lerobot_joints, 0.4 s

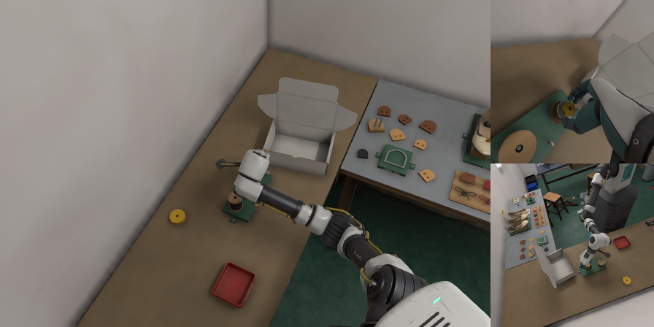R joints 24 42 84 5 -92 67, 463 -594 890, 1 0 -100, 24 -97 0, 38, tips 15 21 124, 24 73 126, 6 73 125, -10 40 66, -21 40 59. Torso joints 325. Base. Camera 204 145 2051, 21 -54 -82, -95 -30 -4
{"j1.pos": 23.6, "j2.pos": 41.6, "j3.pos": 83.5, "j4.pos": 5.4, "j5.pos": -91.6, "j6.pos": 66.6, "grip.pos": 39, "thumb_x.pos": 14.7, "thumb_y.pos": 20.6, "thumb_z.pos": 124.5, "index_x.pos": 23.5, "index_y.pos": 73.1, "index_z.pos": 125.6, "middle_x.pos": 5.9, "middle_y.pos": 73.3, "middle_z.pos": 125.1, "ring_x.pos": -10.2, "ring_y.pos": 39.9, "ring_z.pos": 66.0, "little_x.pos": -21.4, "little_y.pos": 39.6, "little_z.pos": 59.3, "t1.pos": 325.0, "forward.pos": 0.0, "left.pos": 0.0, "turn_left.pos": 0.0}

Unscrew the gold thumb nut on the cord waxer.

{"j1.pos": 45.7, "j2.pos": 29.9, "j3.pos": 54.1, "j4.pos": -15.7, "j5.pos": -107.1, "j6.pos": 95.6, "grip.pos": 39, "thumb_x.pos": 14.8, "thumb_y.pos": 20.5, "thumb_z.pos": 124.5, "index_x.pos": 23.6, "index_y.pos": 73.6, "index_z.pos": 125.8, "middle_x.pos": 5.9, "middle_y.pos": 73.8, "middle_z.pos": 125.1, "ring_x.pos": -10.2, "ring_y.pos": 39.9, "ring_z.pos": 66.2, "little_x.pos": -21.4, "little_y.pos": 38.7, "little_z.pos": 59.8, "t1.pos": 325.1, "forward.pos": 0.0, "left.pos": 0.0, "turn_left.pos": 0.0}
